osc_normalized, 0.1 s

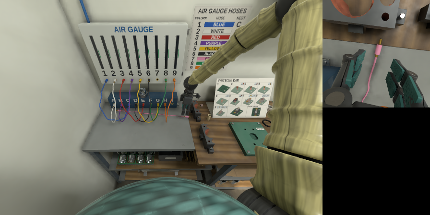R 696 -312 940, -1 0 -100, -94 35 1, 56. Base. Camera 131 -17 1563, 70 -14 -70, -19 -98 0

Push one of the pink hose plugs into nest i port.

[-0.004, 0.005, -0.073, 0.001, 0.001, 0.012, 0.33, 0.000, 0.000, 0.000]
